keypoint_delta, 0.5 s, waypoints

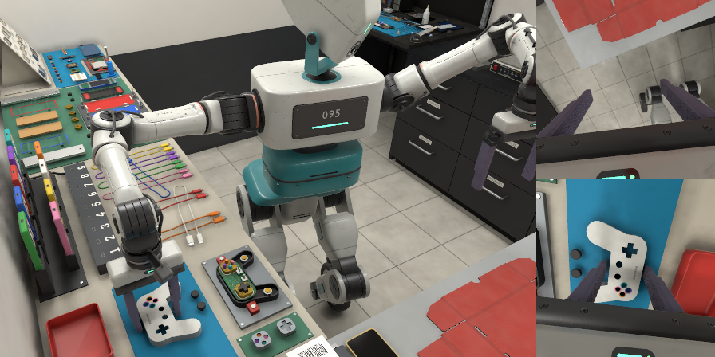R -223 749 582, 0 100 0, -87 0 -49, 69. L 540 591 842, 0 100 0, -96 0 -29, 128. Base. Camera 766, 0 57 82, 100 0 0

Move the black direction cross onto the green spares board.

R502443500 L500500500 B500500500
